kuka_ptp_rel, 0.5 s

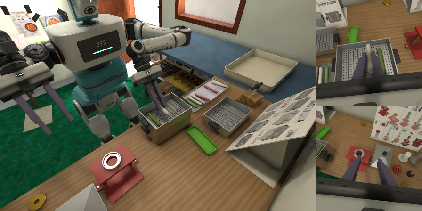R joints 62 72 -22 131 -100 98 42, 449 -316 271, 66 7 -74, 10 -99 0, 52. L joints 89 24 -83 119 -129 93 84, 504 31 140, 64 -8 -76, -12 -99 0, 15. Torso joints 267. Base. Camera 858 -307 600, -54 49 -68, 69 72 -3

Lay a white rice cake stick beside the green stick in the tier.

L: PTP_REL {A1 -0.70, A2 0.02, A3 -0.63, A4 -0.10, A5 -0.98, A6 -0.50, A7 0.17}
L: GRIP(14.6)
